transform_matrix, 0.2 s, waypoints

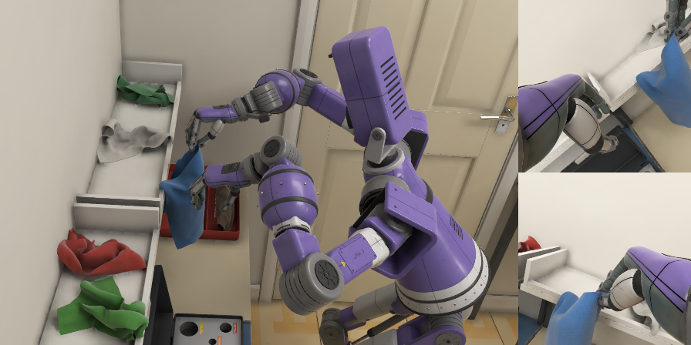R 567 20 426, 36 41 -84, 87 19 46, 0, tips 13 42 124, 21 50 126, 2 48 126, -13 47 122. L 471 206 413, 21 1 -98, -98 -5 -21, 38, tips 15 -20 124, 21 -73 125, 4 -73 125, -13 -73 122. Base. Camera 242 1267 1305, 10 -80 -59, -98 -19 9
right matrix: -0.346 0.868 0.357 0.567 0.893 0.189 0.408 0.020 0.286 0.460 -0.841 0.426; gripper: 0.000; thumb: 0.013 0.042 0.124; index: 0.021 0.050 0.126; middle: 0.002 0.048 0.126; ring: -0.013 0.047 0.122
left matrix: 0.046 -0.977 0.209 0.471 -0.999 -0.046 0.008 0.206 0.002 -0.209 -0.978 0.413; gripper: 0.038; thumb: 0.015 -0.020 0.124; index: 0.021 -0.073 0.125; middle: 0.004 -0.073 0.125; ring: -0.013 -0.073 0.122
base: 0.000 0.000 0.000

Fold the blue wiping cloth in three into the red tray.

right matrix: -0.331 0.843 0.425 0.582 0.916 0.178 0.360 0.035 0.228 0.508 -0.831 0.452; thumb: 0.020 0.077 0.106; index: 0.019 0.028 0.115; middle: 0.006 0.037 0.120
left matrix: 0.045 -0.977 0.208 0.471 -0.999 -0.045 0.007 0.206 0.003 -0.208 -0.978 0.412; middle: 0.004 -0.073 0.126
